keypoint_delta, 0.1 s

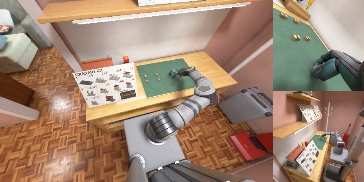R 345 689 605, -7 99 12, -53 -14 84, 12, tips 13 26 104, 18 52 105, 4 50 105. Base. Head -15 58. Camera 716, 0 85 53, 100 0 0

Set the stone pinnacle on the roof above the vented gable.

R492462500494499510507502489t501508498i499495499m500498499 B500500500
